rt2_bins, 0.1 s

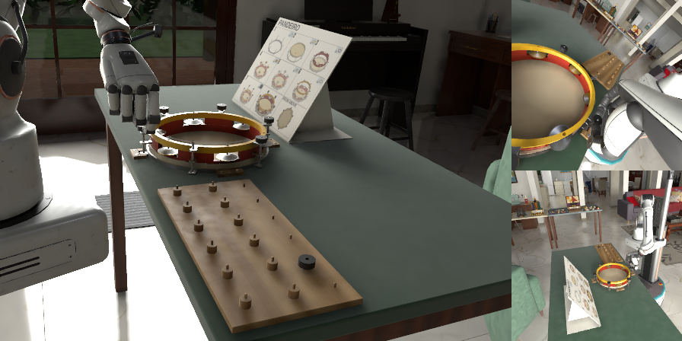R 462 313 55, 1 0 -100, -15 -99 0, 7, tips 23 46 154, 26 85 156, 9 64 89, -14 59 80, -31 59 73. Base. Camera -70 -664 426, 62 69 -38, 76 -65 6

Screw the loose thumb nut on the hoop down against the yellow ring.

0 128 129 128 128 128 89 255 128 128 128 128 128 128 128 128 128 128 128 128 128 128 128 128 128 128
